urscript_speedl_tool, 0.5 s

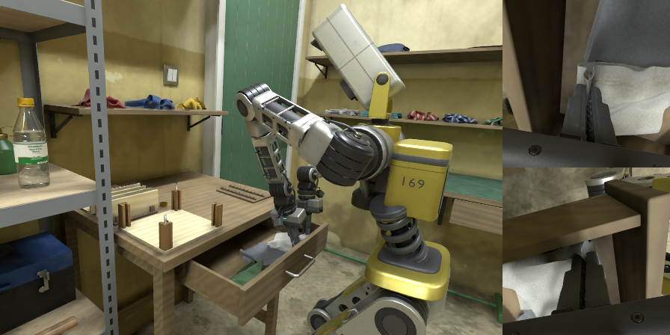R 228 445 971, 4 98 -20, 81 -15 -57, 2. L 176 445 899, 34 93 17, -76 16 63, 4. Base. Camera 1182, 1 22 98, 100 -6 0

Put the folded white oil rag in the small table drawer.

speedl(in_tool([0.011, 0.010, 0.019, -0.02, 0.01, 0.00]), a=5) # right
rq_move(244) # right
speedl(in_tool([-0.003, -0.005, 0.014, 0.03, 0.01, 0.00]), a=5) # left
rq_move(255) # left
set_base([0.000, 0.000, 0.000])
